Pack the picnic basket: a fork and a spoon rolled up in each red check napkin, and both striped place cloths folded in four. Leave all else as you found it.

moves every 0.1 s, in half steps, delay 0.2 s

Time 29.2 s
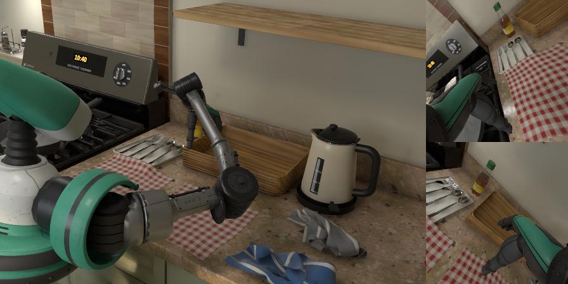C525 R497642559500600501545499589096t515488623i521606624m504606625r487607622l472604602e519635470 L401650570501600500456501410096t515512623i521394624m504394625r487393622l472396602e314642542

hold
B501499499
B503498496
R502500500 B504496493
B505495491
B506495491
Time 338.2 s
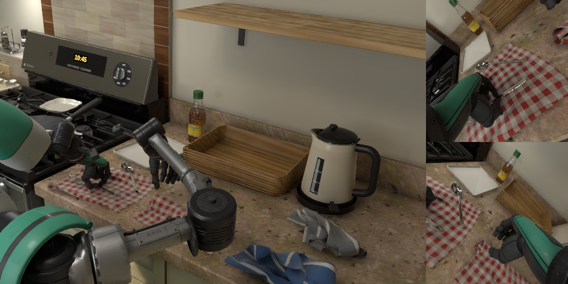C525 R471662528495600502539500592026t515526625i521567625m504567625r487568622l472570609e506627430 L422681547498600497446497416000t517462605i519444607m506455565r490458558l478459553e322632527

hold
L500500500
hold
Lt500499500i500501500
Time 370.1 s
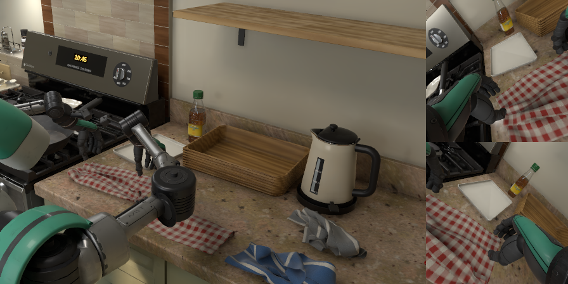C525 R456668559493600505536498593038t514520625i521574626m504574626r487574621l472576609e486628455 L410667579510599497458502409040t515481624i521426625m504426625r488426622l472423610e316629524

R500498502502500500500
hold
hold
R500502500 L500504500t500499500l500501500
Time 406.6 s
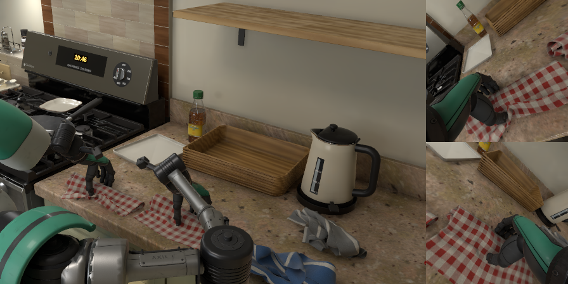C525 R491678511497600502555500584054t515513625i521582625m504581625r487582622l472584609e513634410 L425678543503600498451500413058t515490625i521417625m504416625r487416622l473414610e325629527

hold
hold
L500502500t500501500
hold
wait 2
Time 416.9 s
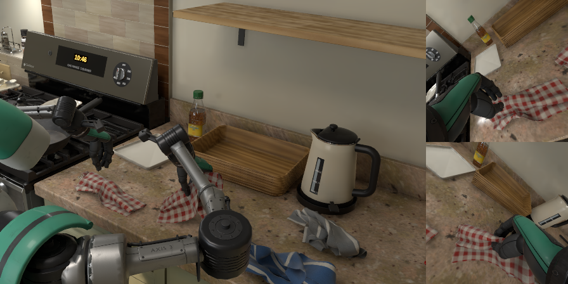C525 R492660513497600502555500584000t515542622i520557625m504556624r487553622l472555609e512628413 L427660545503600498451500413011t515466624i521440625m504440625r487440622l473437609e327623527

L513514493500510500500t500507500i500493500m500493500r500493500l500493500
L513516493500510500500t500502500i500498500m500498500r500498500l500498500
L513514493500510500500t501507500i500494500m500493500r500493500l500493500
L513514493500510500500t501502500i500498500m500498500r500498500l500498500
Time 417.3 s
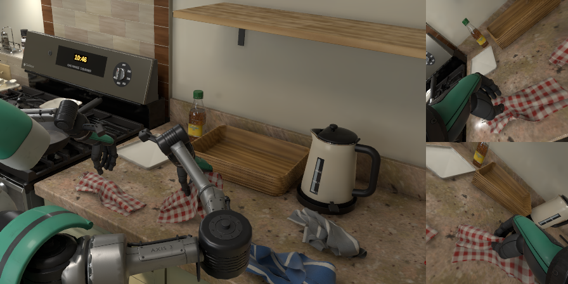C525 R492660513497600502555500584000t515542622i520557625m504556624r487553622l472555609e512628413 L429662544503600498446500416022t514471624i521434625m504435625r487434622l473432609e328624528

L513514493502510498500t500507500i500493500m500493500r500493500l500493500
L513516493500510498500t500502500i500498500m500498500r500498500l500498500e504500501
L511518496500508500500t500507500i500494500m501494500r500494500l500494500
L507520496500506500500t500511500i500490500m501490500r500490500l500493500
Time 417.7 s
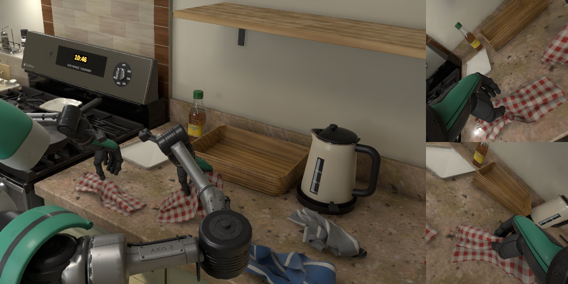C525 R492660513497600502555500584000t515542622i520557625m504556624r487553622l472555609e512628413 L432666543503600498440500420033t515477624i521429625m503429625r487428622l473426609e329626528

L504524497t500511500i500490500m500490500r500490500l500490500
L500526498
L500526500
L500522500
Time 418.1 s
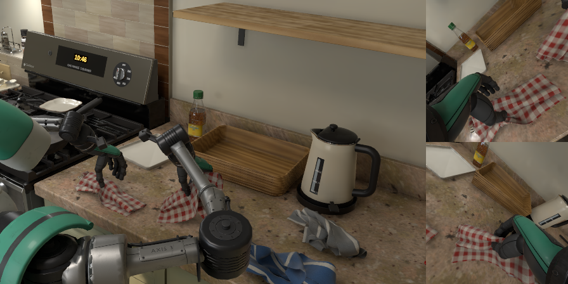C525 R492660513497600502555500584000t515542622i520557625m504556624r487553622l472555609e512628413 L433671542503600498437500423053t515487624i521419625m504419625r487418622l473417609e330626529

L500520498
L500516498
L500514500
L500514500
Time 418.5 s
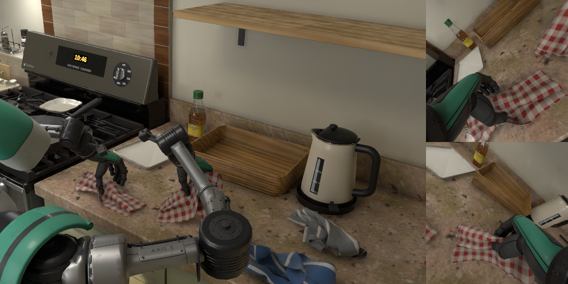C525 R492660513497600502555500584000t515542622i520557625m504556624r487553622l472555609e512628413 L434676542503600498437500423056t515489624i521418625m504418625r487417622l473415609e330629529

L500512498
L500508498
hold
hold
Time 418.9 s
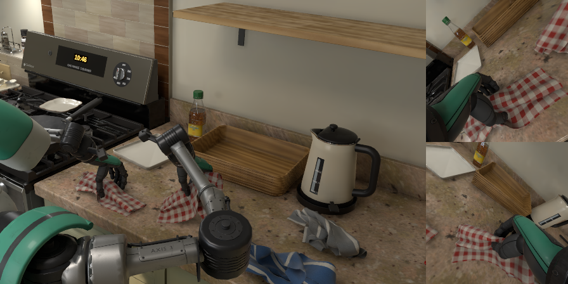C525 R492660513497600502555500584000t515542622i520557625m504556624r487553622l472555609e512628413 L434678542503600498437500423056t515489624i521418625m504418625r487417622l473415609e330630529

Lm501500501
hold
hold
Lm500499501
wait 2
Lt500499500i500501500m500501500r500501500l500501500
hold
Lm500500501r500504500l500504500
Lt500494500i500503500m500501500r500506500l500505500
Lt501487499i500506500m500503500
Lt501480497i500510499m500506499l500503500
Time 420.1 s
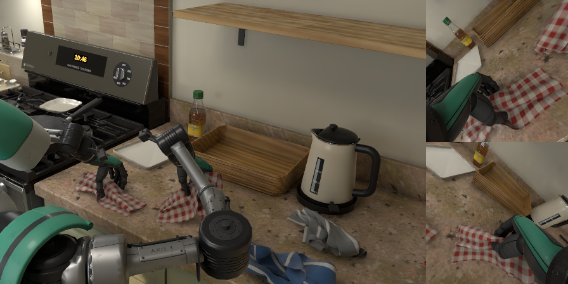C525 R492660513497600502555500584000t515542622i520557625m504556624r487553622l472555609e512628413 L434678542503600498437501422055t515488624i521419625m504418625r487419622l473417609e330630529

Li500509499m500507499r500503500l500504500
Lt500498500i500503500m500506500r500505500l500506500
Lt500505502
Lt499508502i500497501m500501501r500501500l499500500
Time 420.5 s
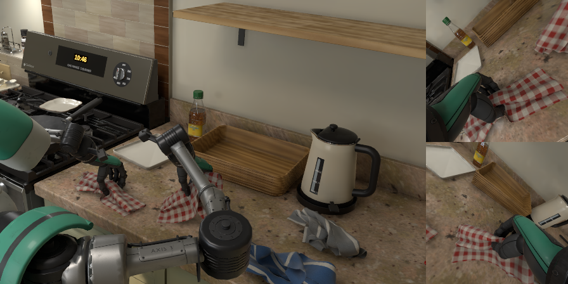C525 R492660513497600502555500584000t515542622i520557625m504556624r487553622l472555609e512628413 L434678542503600498437501423030t516470622i521428624m504423624r487424622l473423609e330630529

L498502498t499508501i500496500m500500501r500497500l500496500
Lt499508501r500496500l500495500
Lt500507500
Lt500504500
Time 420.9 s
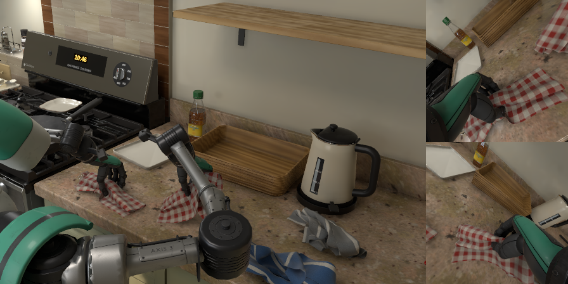C525 R492660513497600502555500584000t515542622i520557625m504556624r487553622l472555609e512628413 L434678542503600498437501423037t515477624i521427625m504424625r487427622l472425609e330630529

Lt500498500r500503500l500503500
Lt501491499i500502500m500501500r500505500l500505500
Lt501484498i500506500m500503500
Lt501481496i500509499m500505499
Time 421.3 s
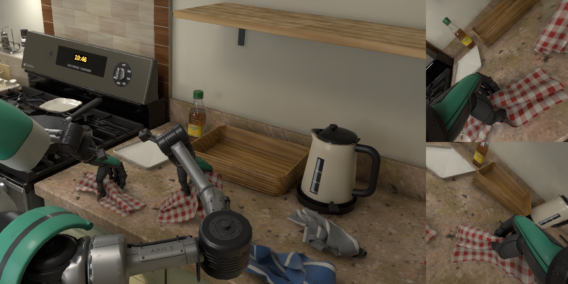C525 R492660513497600502555500584000t515542622i520557625m504556624r487553622l472555609e512628413 L434678542503600498437501423043t515483624i521425625m504424625r487424622l473422609e330630529

Lt501484496i500509499m500506499r500502500l500502500
L498502498m500506499r500504500l500504500
Lt501493499i500505499m500506500r500505500l500505500
Lt500497500r500505500l500504500
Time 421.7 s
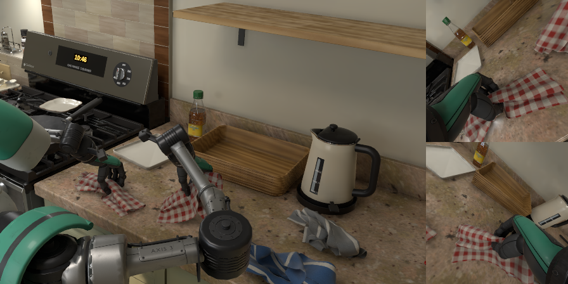C525 R492660513497600502555500584000t515542622i520557625m504556624r487553622l472555609e512628413 L434678542503600498437500423018t516463621i521433624m504427624r487429622l473427609e330630529

Lt500496499i500504499m500504500r500505499l500504500
Lt500496499i500505499m500504500l500503500
Lt500494498i499506499r500504500l500503500
Lt500496499i499505499
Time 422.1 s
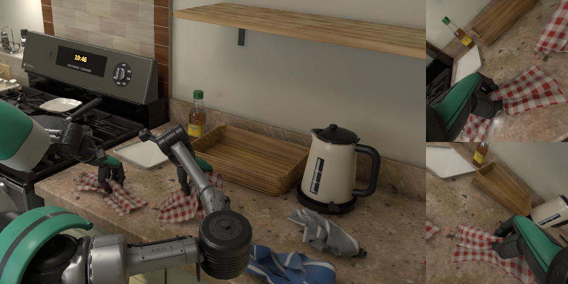C525 R492660513497600502555500584000t515542622i520557625m504556624r487553622l472555609e512628413 L433678542503600498437500423010t517459621i521436624m504433624r487434622l473432609e330630529

L500500498t499502501i500502500r500503500l500502500
Lt499504502i500500501m500499501l500502500
hold
Li500501500r500502500l500502500
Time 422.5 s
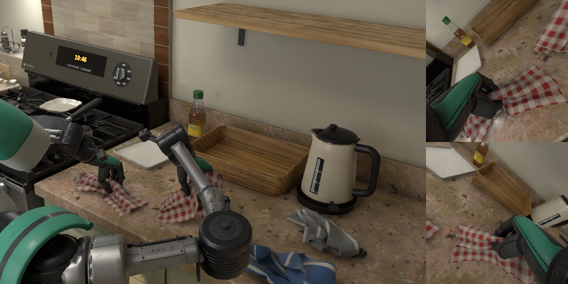C525 R492660513497600502555500584000t515542622i520557625m504556624r487553622l472555609e512628413 L433678542503600498437500422008t516459621i520437624m504436624r487437622l473435609e330630529

Lt500499500i500502500m500501500r500502500
hold
Ll500501500
L498502498r500502500
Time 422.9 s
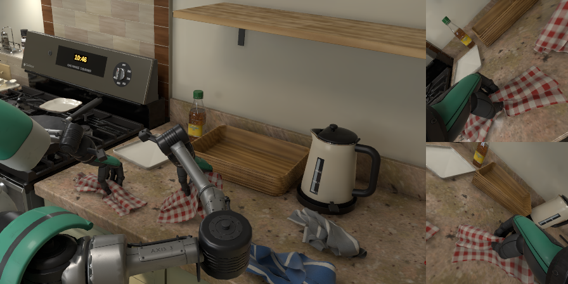C525 R492660513497600502555500584000t515542622i520557625m504556624r487553622l472555609e512628413 L433678542503600498437500423011t516463623i521438625m504437624r487439622l473438609e330630529

hold
Li500502499l500501500
hold
hold
Lt500498500
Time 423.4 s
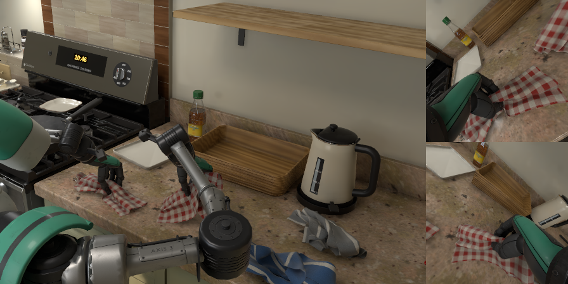C525 R492660513497600502555500584000t515542622i520557625m504556624r487553622l472555609e512628413 L433678542503600498437500423010t516463623i521438625m504437624r487440622l473439609e330630529

hold
hold
Lm500501500
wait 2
Li500502500
hold
Lt500497499
L500500500r500502499l500501500
hold
L500496500
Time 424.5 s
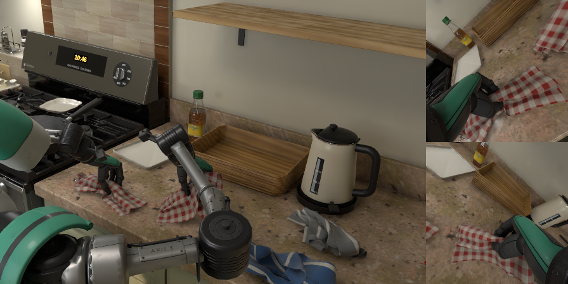C525 R492660513497600502555500584000t515542622i520557625m504556624r487553622l472555609e512628413 L433678542503600498437500423009t516462623i521438625m504438624r487440622l473439609e330630529

L500494500
L500490500
L500488500m500501500
L500486500t500498499i500502499
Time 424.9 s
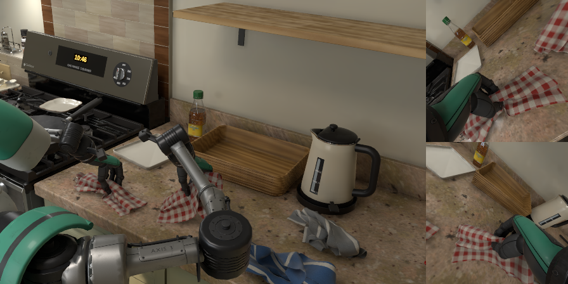C525 R492660513497600502555500584000t515542622i520557625m504556624r487553622l472555609e512628413 L433678542503600498437500423009t516462623i521439625m504438624r487441622l473440609e330630529

L500484502t500497499i500502499
L500484502t500496499i500503500m500501500
L503482504i500502500
L503482504t500494498i500503499m500501500
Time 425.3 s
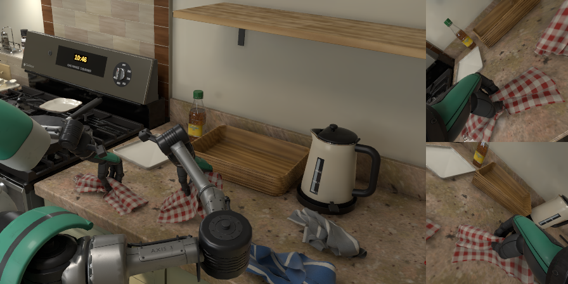C525 R492660513497600502555500584000t515542622i520557625m504556624r487553622l472555609e512628413 L433675542503600498437500423006t516461622i521440624m504439624r487442622l473440609e330629529

L503482504t501493498i500505499m500502500r500502500l500501500e502486500
L503482505t501492497
L503482505t501492497i500505498m500502499
L503486504t501491497i500506498m500503499r501502500l500501500
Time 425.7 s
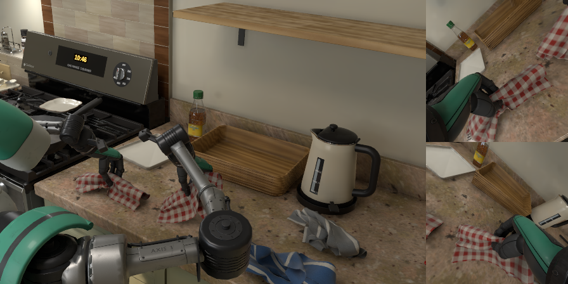C525 R492660513497600502555500584000t515542622i520557625m504556624r487553622l472555609e512628413 L434672543503600498437500423002t516458622i521441624m504440624r487442622l473440609e330627529

L502490502t501490496i500507497
L500494502t501490496
L500496500t501489495i499509497m500503499r500501500l500501500
hold
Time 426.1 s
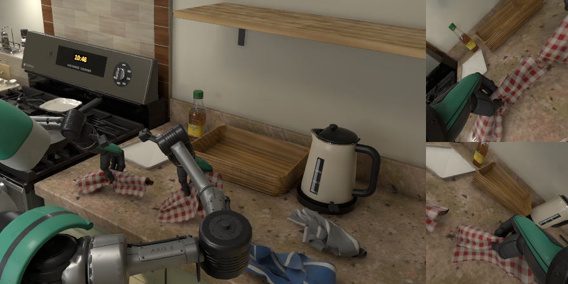C525 R492660513497600502555500584000t515542622i520557625m504556624r487553622l472555609e512628413 L435669544503600498437500423000t516456622i521441625m504442624r488444622l473442609e331626529

hold
hold
hold
hold
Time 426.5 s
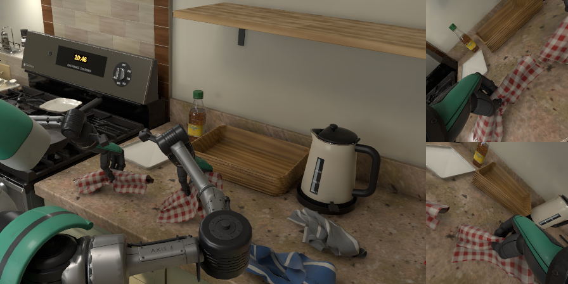C525 R492660513497600502555500584000t515542622i520557625m504556624r487553622l472555609e512628413 L435669544503600498437500423000t516456621i521441625m504442624r488445622l473443609e331626529

hold
hold
R500502500t501508497i500494498 L500500502t501489496
R502504500t501511496i500493497m500498499 Lt501490496
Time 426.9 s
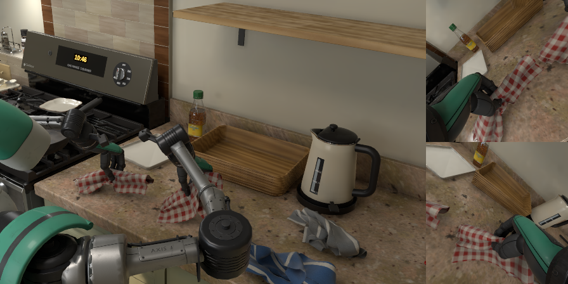C525 R492660513497600502555500584000t515542622i520557625m504556624r487553622l472555609e512628413 L435669544503600498437500423000t516456621i521441625m504442624r488445622l473443609e331626529

R506510499 L503502504
R508514500t501511496 L506502507r500501500l500501500
R511516502 L506504509i500509497
R511518502 L508504509t501491496
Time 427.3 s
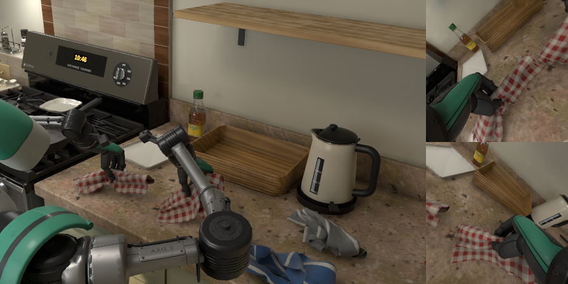C525 R493661513497600502555500584000t516542622i521557625m504556624r487553622l472555609e512629413 L435669544503600498437500423000t516455622i521441625m504442624r488445622l473443609e331626529

R510518500 L507504507
R510518500 L506504509
R511516502 L506504509
R511516502 L506504509500502500500i499508498
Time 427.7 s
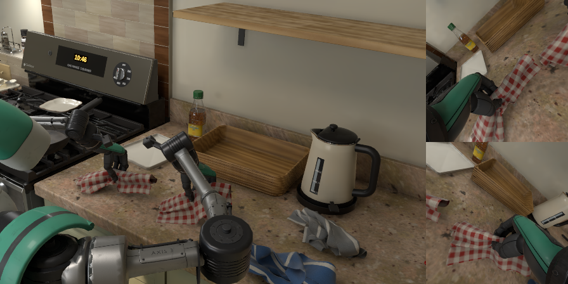C525 R495665513497600502555500584000t516543622i521558625m504556624r487553622l472555609e513630412 L437670546503600498437500423000t516456622i521441625m504443624r488445622l473444609e333627529

R509516502 L506506509500504500500
R509516502 L506508507500506500500
R509516502 L506508507500506500500i500508497
R509514502 L506508507502506500500
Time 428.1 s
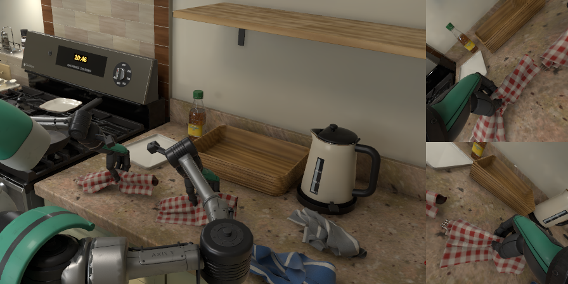C525 R498669514497600502555500584000t516543622i521558625m504556624r487553622l472555609e513632411 L438671548503600498436500423000t516456622i521442625m504443624r488445622l473444609e334627530

R507514503 L506508507502508500500
R507514503 L506508507500508500500
R507514503 L506508507500506498500
R507514503 L506508507500504498500
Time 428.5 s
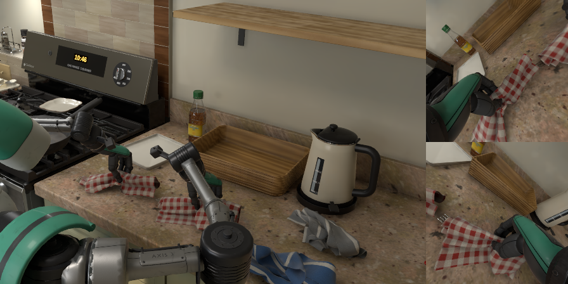C525 R499672515497600502555500584000t516543622i521558625m504556624r487553622l472556609e513633411 L439673550502600498432500427000t516456622i521442625m504443624r488445622l473444609e335628530

R507512503 L504510507500502500500
R505510503e500496500 L503508505
R505510503 L503508505
R503508504 L503508504
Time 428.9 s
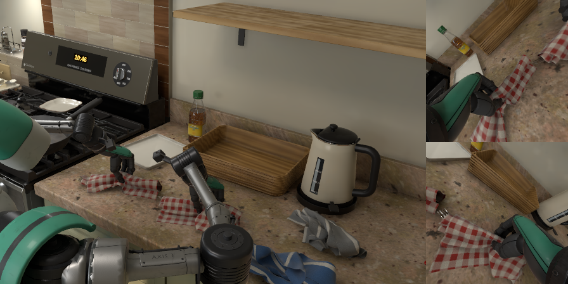C525 R501675515497600502555500584000t516543622i521558625m504556624r487553622l472556609e513634411 L440675552503600498429500429000t516456622i521442625m504443624r488445622l473444609e335629530

R502508502 L503506504
R502504502
hold
R500500500 L500502500
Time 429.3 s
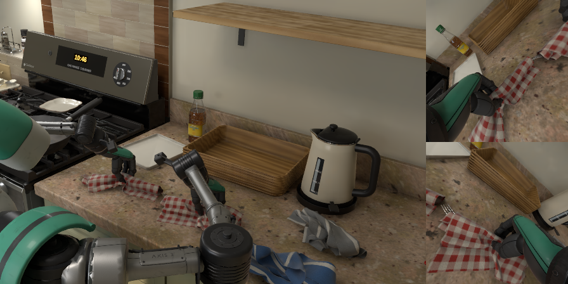C525 R502677516497600502555500584000t516543622i521558625m504556624r487553622l472556609e513634412 L441677552503600498429500429000t516456622i521442625m504443624r488445622l473444609e336630530

hold
hold
hold
Lt501491497
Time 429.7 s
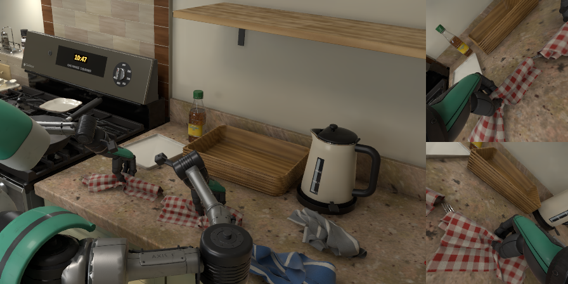C525 R502678516497600502555500584000t516543622i521558625m504556624r487553622l472556609e513634411 L441677553503600498429500429000t516456622i521442625m504443624r488445622l473444609e336630530

Lt501489496i499509497
hold
Rt501508497i500493498m501498500r500501500 Lt501491496i499508497
Rt500501499i500497499m501501500r500504500l500503500 Lt500499499i500505498m501500500r500498500l499497500
Rt499494501i500501500m500503501r500507500l500506500 Lt499508502i500501500m500498501r500495500l499495500
Rt499491502i500503501m500504501r500506500l500506500 Lt499511502i500499500m500497501r500494500l500494500
Rt499491502 Lt499512503m500497501
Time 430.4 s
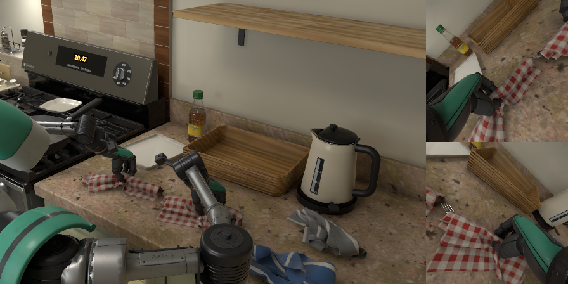C525 R502678516497600502555500584000t516542622i521557625m504557624r487555622l472557609e513634411 L441677553503600498429500429000t516456622i521441625m504443624r488444622l473442609e336630530

Rt500495501 Lt499511503
Rt500494500i500505499m500505500r500505500l500505500 Lt500515502i500495500m500495500r500495500l500495500
Ri500504499 L498504498t500514501l500496500
Rt500497500i500503500 Lt500513501m500497500
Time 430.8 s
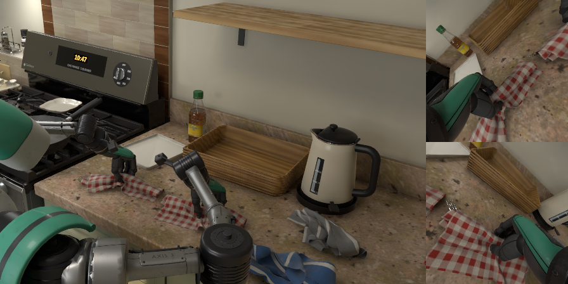C525 R502678516497600502555500584012t515533624i521560626m504560625r487560622l472562609e513634411 L441677553503600498429501429009t515464624i521440625m504440625r488439622l473437609e336630530

Lt500510501
Rt500495500i500505500m500504500r500505500l500505500 Lt501512501i500495500m500495500r500496500l500495500
Rm500504500
R500498500
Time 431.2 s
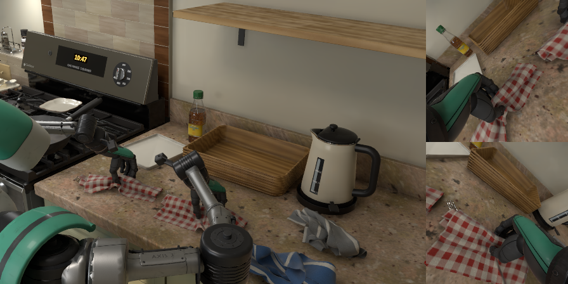C525 R502678516497600502555500584020t515529624i521564625m504565625r487565622l472567609e513634411 L441676553503600498429500429024t515475624i521436625m504436625r488435622l473433609e336630530

hold
Rt501496500i500504500m500505500r500504500l500504500 Lt500508500i500496500m500496500r500495500l500496500
L498504500t500507500
hold
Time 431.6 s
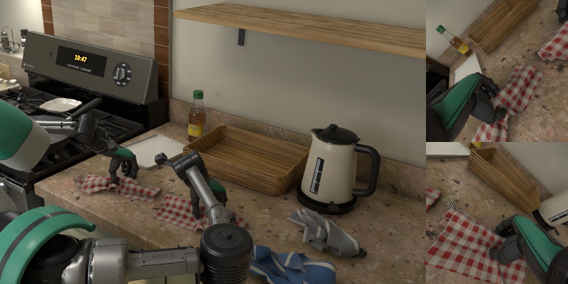C525 R502677516497600502555500584029t515525624i521569625m504569625r487570622l472572609e513634411 L441676553503600498429500429035t515481624i521431625m504431625r488431622l473428609e336630530

Lt500503500
R498498500t500495500i500504500m500504500r500505500l500505500 L500502500t500505500i500496500m500496500r500496500l500496500
R498496500 L500500500
R500488500t500495500i500505500m500505500r501505500l500505500 L500494500t500506500i500495500m500495500r500495500l500495500
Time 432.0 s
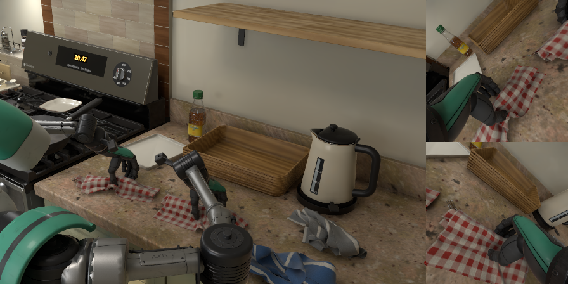C525 R502677516497600502555500584037t515521624i521573625m504573625r487573622l472575609e513634411 L441676553503600498429500429043t515485624i521427625m504427625r488426622l473425609e336630530

R500480500t500497500 L498484500t500504500
R500474500t500496500i500504500m500503500r500503500l500503500 L498474500t500501500i500496500m500496500r500497500l500496500
R500472500 L500468498t500497500
R500470500t500497500i500503500m500503500r500503500l500503500 L500468498t500497500i500497500m500497500r500497500l500497500e504482499
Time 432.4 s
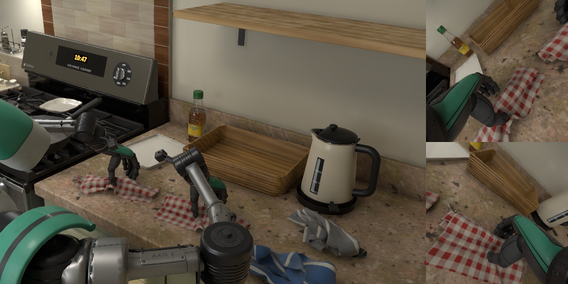C525 R502674516497600502555500584048t515516624i521578625m504579625r488579622l472581609e513633412 L441675553502600498430500429054t515491624i521422625m504422625r488421622l473419609e336630530

R500470500 L500470500
R500474500t500498500m500502500r500502500 L500474500i500498500r500498500
R500482500 L500482500
R500490500 L500488500
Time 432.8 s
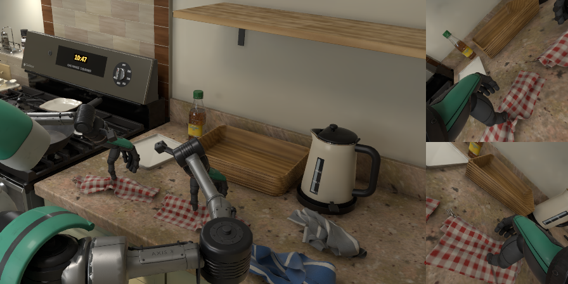C525 R502668516497600502555500584054t515512624i521581625m504582625r488582622l472584609e513631412 L441668553503600498429500429055t515488624i521419625m504418625r488418622l473416609e336626530

hold
R500498500 Lt500501500
hold
L500500500
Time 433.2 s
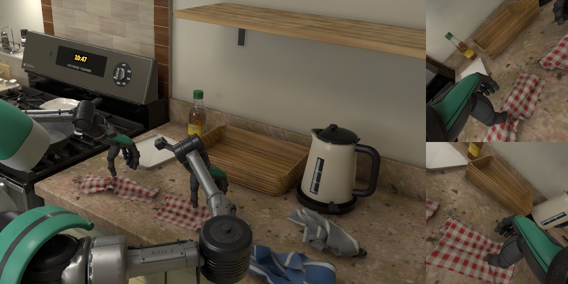C525 R502666516497600502555500584055t515511624i521581625m504582625r487583622l472584609e513630412 L441666553503600498429500429056t515489624i521418625m504418625r487418622l473416609e337626530

R500498498 L500498500
Re502504500 Le500502502
R500496500 L500496500
Re505518505 Le501518506
Re505524505 Le502524508
R500502498500500500500e507532507 Le504532509
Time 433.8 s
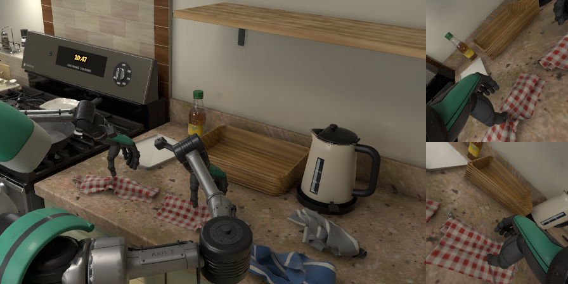C525 R502666516497600502555500584055t515511624i521581625m504582625r487583622l472584609e513631412 L441666553503600498429500429056t515489624i521418625m504418625r487418622l473416609e337626530

Re507524507 Le504524509
Re509532513 L500498498e504532511
R500496500e509536514 Le507536513
Re510536516 Le509536513
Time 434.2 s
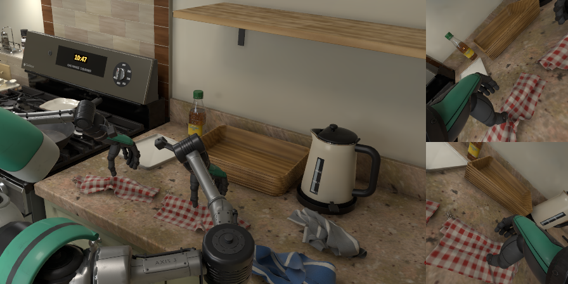C525 R502666516497600502555500584055t515511624i521582625m504582625r487583622l472584609e515638414 L441666553503600498430500429056t515489624i521418625m504418625r487418622l473416609e338634533

Re508536517 Le509534513
Re508534517 Le509532513
R498496500e505528515 L500498500e509528513
R500502500e505528515 Le510528510
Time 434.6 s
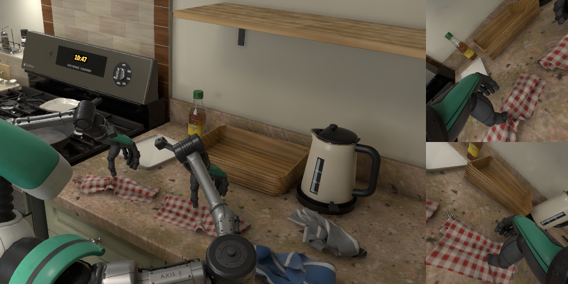C525 R502666516497600502555500584055t515511624i521582625m504582625r487583622l472584609e516645417 L441666553503600498429500429056t515489624i521418625m504418625r487418622l473416609e339640535

Re504520511 Le508520509
R500502500 L500502500
R500504500e502512508
R500496500
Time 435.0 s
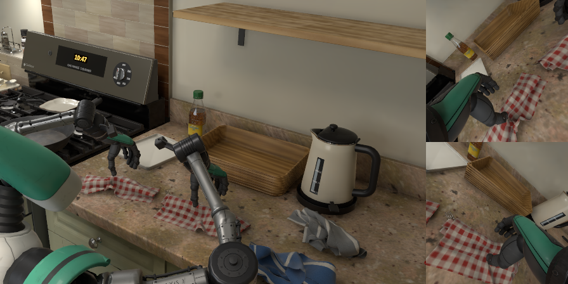C525 R502666516497600502555500584055t515511624i521582625m504582625r487583622l472584609e518650419 L441666553503600498429500429056t515489624i521418625m504418625r487418622l473416609e340645537

hold
hold
R500504500
hold
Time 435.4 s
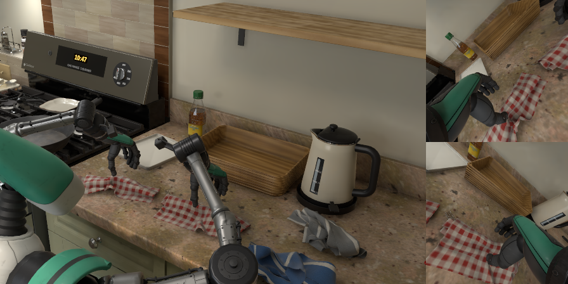C525 R502666516497600502555500584055t515511624i521582625m504582625r487583622l472584609e518651420 L441666553503600498429500429056t515489624i521418625m504418625r487418622l473416609e341646537

R498502500i500501500m500501500r500501500l501501500 Lm500499500r500499500l500499500
R491500504500498500500 L496500499
R480500510500494500500t500498500i500503500m500502500r500502500l500502500 L490500500500498500500t500502500i500498500m500497500r500497500l500498500
R463500520500488502500l500502500 L480500500498494498500
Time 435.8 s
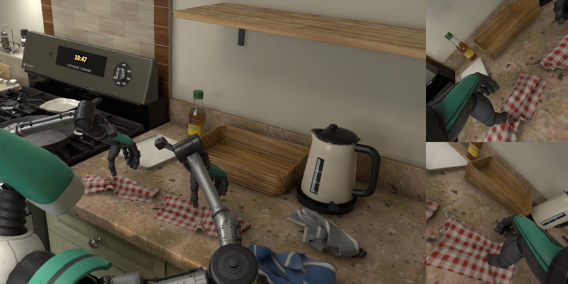C525 R502666516497600502555500584056t515511624i521582625m504582625r487583622l472585609e518652420 L441666553503600498429500429056t515489624i521418625m504418625r487417622l473415609e341646537

R447502529501482504500t500497500i500503500m500503500r500503500l500503500 L474500501497492496500t500503500i500497500m500497500r500497500l500497500
R432502536501478504500t500496500i500503500m500503500r500503500l501501500 L467502501497490496500t500503500i500497500m500497500r500497500l500499500
R423502542501474504500l500502500 L462502502497488496500t500503500i500497500l500498500
R419502543501474506500t500496500i499504500m500504500r500504500l500503499 L460502502497488496500t500504500i500496500m500496500r500496500l500498499
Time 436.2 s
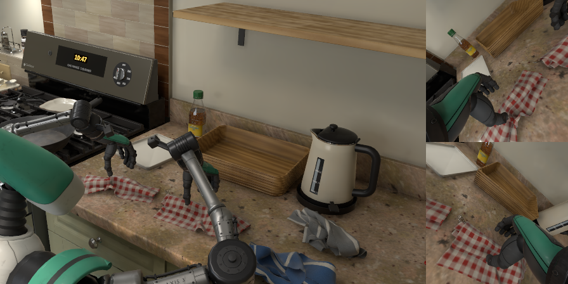C525 R493667521495600502546500589061t515509624i521585625m504585625r487586622l472589609e516651427 L437666553505600497433501426061t515491624i521415625m504415625r487414622l473412609e336647536

R419500543501474506500i499502500m500503500r500503500 L462500502497490496500r500498500
R419500543503474505500t500495500i500505500m500505500r500505500l500504499 L461500500498490498500t500505500i500496500m500496500r500496500l500496499
R419502543503474505500t500498500i500502500m500502500r500502500l500502499 L461500500495488497500t500503500l499495498
R419502543501474506500t500495500i500505500m500505500r500505500l500504499 L461502500495488497500t500505500i500495500m500495500r500495500l499493498
